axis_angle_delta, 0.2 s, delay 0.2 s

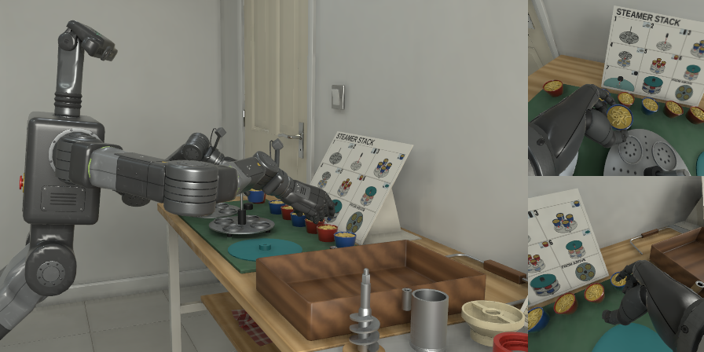R 609 -246 100, 44 54 -72, 77 -64 0, 44, tips 15 7 124, 15 87 126, 6 44 74, -10 40 66, -22 39 59. L 569 81 103, 29 -63 -72, -91 -42 0, 32, tips 15 -15 124, 15 -80 125, 6 -45 63, -10 -42 56, -22 -41 51. Base. Camera -44 -1500 443, 37 91 -17, 93 -38 0

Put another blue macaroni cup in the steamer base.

right position: 4.0 -5.7 -0.7; rotation: -0.06 0.07 -1.00 4.4; gripper: 4.4; thumb: 0.0 0.0 0.0; index: 0.0 0.0 0.0; middle: 0.0 0.0 0.0; ring: 0.0 0.0 0.0; little: 0.0 0.0 0.0
left position: -3.1 -4.1 -2.2; rotation: -0.02 0.02 -1.00 7.8; gripper: 1.7; thumb: 0.1 -1.3 -0.2; index: 0.1 1.3 -0.2; middle: 0.0 0.0 0.0; ring: 0.0 0.0 0.0; little: 0.1 0.1 0.1
base: 0.0 0.0 0.0
